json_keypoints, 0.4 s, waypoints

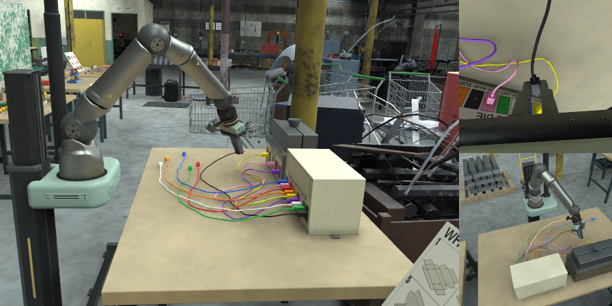R 601 209 100, 33 21 -92, -53 85 1, 14. Base. Camera 408 -1395 533, 9 96 -27, 100 -9 3
{"arm": {"points": [562.0, 183.7, 210.7, 610.2, 194.3, 100.1, 592.5, 223.0, 100.2]}, "base": [0.0, 0.0, 0.000]}

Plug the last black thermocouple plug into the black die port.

{"arm": {"points": [624.6, 131.4, 200.1, 672.0, 124.2, 89.6, 670.7, 144.2, 89.6]}, "base": [0.0, 0.1, 0.000]}
